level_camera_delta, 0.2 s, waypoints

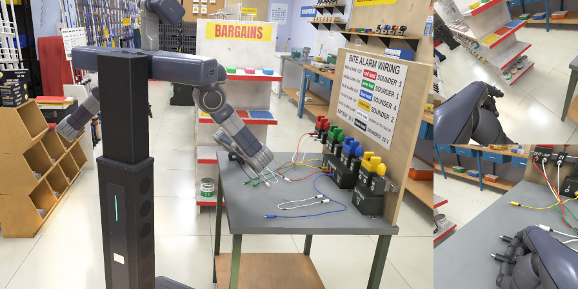R 130 664 1654, -12 87 48, 97 0 23, 2, tips 18 35 106, 18 60 108, 7 43 74, -10 40 66, -21 39 60. L -330 480 1701, 25 97 -7, -28 0 -96, 72, tips 15 12 123, 15 -106 124, 6 -44 74, -10 -40 66, -21 -39 59. Base. Camera 661, 2 33 94, 100 -5 0

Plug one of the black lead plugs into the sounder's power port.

R500500500500500500501t500497500i500499500m500501499l500500500 L500500500500500500500t500500500i500500500m500500500r500500500l499500500 B500500500
